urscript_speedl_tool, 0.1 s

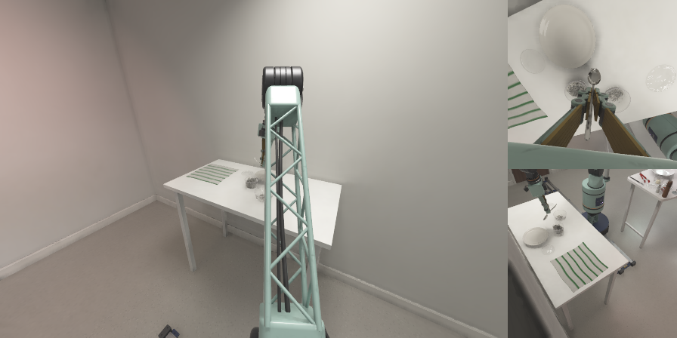R 65 387 1009, -12 99 -9, 56 -1 -83, 6. Base. Camera 1474, 0 39 92, 100 0 0

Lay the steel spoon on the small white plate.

speedl(in_tool([0.086, -0.090, 0.060, -0.02, 0.66, -0.13]), a=5)
rq_move(255)
set_base([0.000, 0.000, 0.00])
